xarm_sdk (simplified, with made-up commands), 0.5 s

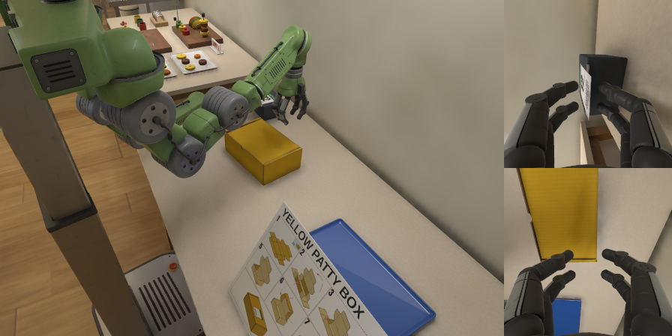R 600 -82 1009, 0 0 -100, 100 1 0, 42, tips 18 -29 146, 18 29 147, -18 29 146, -18 -29 147. L 690 264 877, 97 -16 -21, -20 3 -98, 29, tips 18 23 147, 18 -22 147, -18 -22 147, -18 22 147. Base. Camera -75 -823 1618, 44 63 -65, 82 -57 0
right.set_servo_cartesian([600.4, -81.9, 1008.6, 179.9, -0.1, 90.4])
right.set_gripper_position(281)
right.move_thumb(18.2, -28.8, 146.4)
right.move_index(18.4, 28.8, 146.7)
right.move_middle(-18.4, 28.6, 146.4)
right.move_ring(-18.4, -28.7, 146.9)
left.set_servo_cartesian([689.8, 264.2, 876.8, -101.8, -0.4, -99.2])
left.set_gripper_position(195)
left.move_thumb(18.2, 22.8, 146.6)
left.move_index(18.4, -22.2, 146.8)
left.move_middle(-18.4, -22.4, 146.7)
left.move_ring(-18.4, 22.3, 146.8)
base.move(0.0, 0.0, 0.0)

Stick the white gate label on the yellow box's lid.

right.set_servo_cartesian([600.5, -81.8, 1008.6, 180.0, -0.1, 90.4])
right.set_gripper_position(283)
right.move_thumb(18.2, -28.5, 146.4)
right.move_index(18.4, 29.2, 146.7)
right.move_middle(-18.4, 29.0, 146.4)
right.move_ring(-18.4, -29.0, 146.9)
left.set_servo_cartesian([689.8, 264.4, 876.6, -101.9, -0.4, -99.2])
left.set_gripper_position(61)
left.move_thumb(18.2, 12.8, 146.6)
left.move_index(18.4, -11.0, 146.9)
left.move_middle(-18.4, -12.8, 146.7)
left.move_ring(-18.4, 12.7, 146.8)
base.move(0.0, 0.1, 0.0)
